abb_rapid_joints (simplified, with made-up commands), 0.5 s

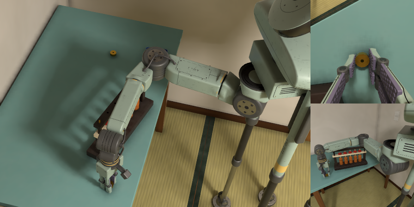R joints 39 92 -95 99 -89 85 -70, 737 96 761, 0 0 -100, 76 65 0, 25. Torso joints 609. Base. Camera 886 1045 2300, -19 -63 -75, -98 21 7
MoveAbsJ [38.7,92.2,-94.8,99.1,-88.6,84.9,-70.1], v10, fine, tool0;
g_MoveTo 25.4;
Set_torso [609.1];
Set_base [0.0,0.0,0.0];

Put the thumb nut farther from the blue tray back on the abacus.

MoveAbsJ [38.8,97.7,-88.8,98.4,-82.4,90.4,-78.3], v150, fine, tool0;
g_MoveTo 20.6;
